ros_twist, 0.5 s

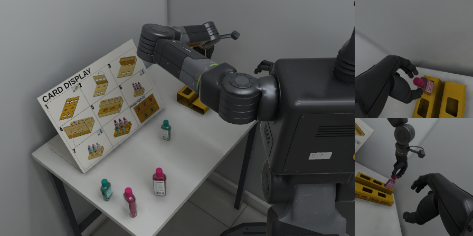R 418 44 172, 55 36 -75, 63 41 66, 60, tips 15 9 124, 24 84 125, 6 84 125, -10 40 66, -21 39 59. L 604 232 133, 5 -3 -100, -100 -7 -4, 34, tips 15 -22 125, 24 -71 125, 7 -71 125, -10 -40 66, -22 -39 60. Base. Camera -649 392 1074, 70 -2 -71, -3 -100 0

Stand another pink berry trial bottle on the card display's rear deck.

right_twist: {linear: {x: -0.001, y: 0.001, z: 0.000}, angular: {x: 0.00, y: 0.00, z: 0.00}}
right_gripper: {position: 0.059}
right_thumb: {thumb_x: 0.000, thumb_y: 0.000, thumb_z: 0.000}
right_index: {index_x: 0.000, index_y: 0.000, index_z: 0.000}
right_middle: {middle_x: 0.000, middle_y: 0.000, middle_z: 0.000}
right_ring: {ring_x: 0.000, ring_y: 0.000, ring_z: 0.000}
right_little: {little_x: 0.000, little_y: 0.000, little_z: 0.000}
left_twist: {linear: {x: -0.137, y: 0.140, z: 0.064}, angular: {x: 0.00, y: -0.01, z: -0.02}}
left_gripper: {position: 0.044}
left_thumb: {thumb_x: 0.000, thumb_y: 0.002, thumb_z: 0.000}
left_index: {index_x: 0.000, index_y: -0.002, index_z: 0.000}
left_middle: {middle_x: 0.000, middle_y: 0.000, middle_z: 0.000}
left_ring: {ring_x: 0.000, ring_y: 0.000, ring_z: 0.000}
left_little: {little_x: 0.000, little_y: 0.000, little_z: 0.000}
cmd_vel: {linear: {x: 0.000, y: 0.000}, angular: {z: 0.000}}
